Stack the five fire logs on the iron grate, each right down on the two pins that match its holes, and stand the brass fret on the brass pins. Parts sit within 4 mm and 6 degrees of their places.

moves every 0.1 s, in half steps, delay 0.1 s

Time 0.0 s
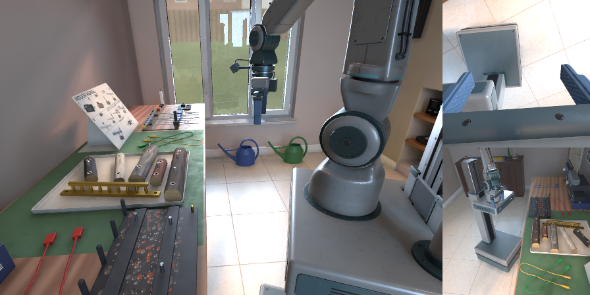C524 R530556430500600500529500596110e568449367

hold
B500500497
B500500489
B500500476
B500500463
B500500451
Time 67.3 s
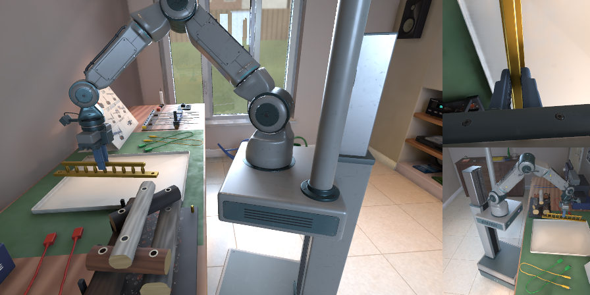C524 R405585411500600500506500600011e471477436

R552412459500528500500
R561434452500536500500
R563450448500540500500
R565466448500542500500
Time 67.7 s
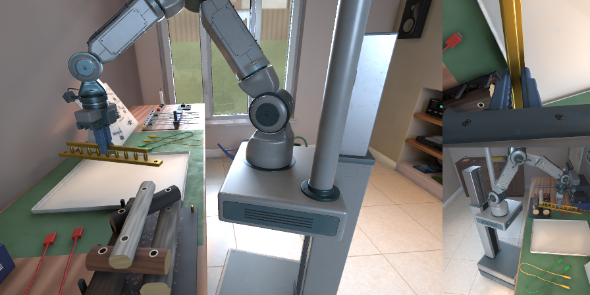C524 R415569403500600500526500596011e484465430

R569472449500542500500
R572478447500542498500
R570480447500540498500
R570484445500540500500
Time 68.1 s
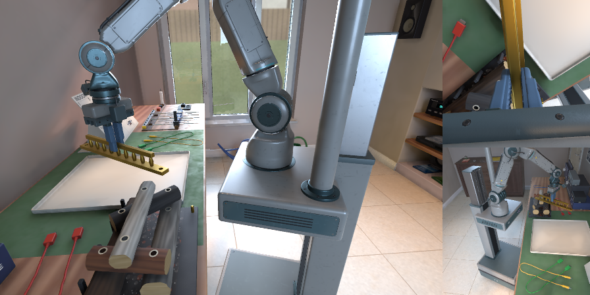C524 R429564392500600500554500584011e495458422

R570486445500540500500
R572490445498542500500
R570492445498542500500
R572496445500542500500
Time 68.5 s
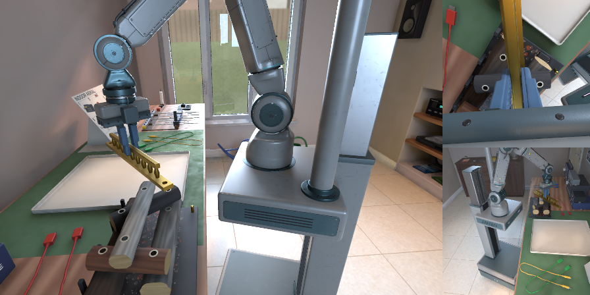C524 R443562381500600500575500566011e506453415

R572500443500540500500
R572504445500540498500
R572506447500542498500
R570510447500542500500
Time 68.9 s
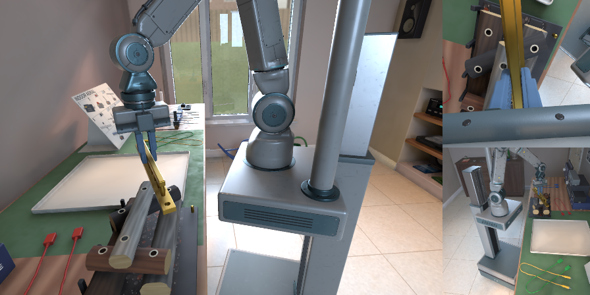C524 R457562370500600500591500541011e514451410

R570516445500540500500
R572526443500536500500
R570534445500532500500
R559536456498522500500
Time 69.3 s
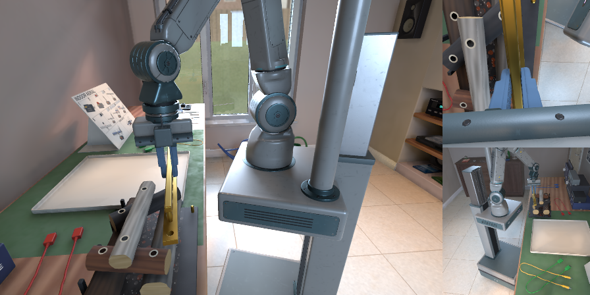C524 R471567359500600501599500515011e518451407

R543532468498512500500
R522518484
hold
hold
